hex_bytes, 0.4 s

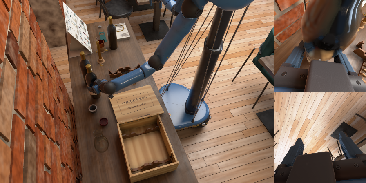R 172 1103 1855, 11 98 16, -84 1 54, 91. L -288 1115 913, -57 59 57, 70 -1 71, 73. Base. Camera 1264, 0 79 61, 100 0 0

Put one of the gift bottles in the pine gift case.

8008008008008008000838987F778780080080053F800800800
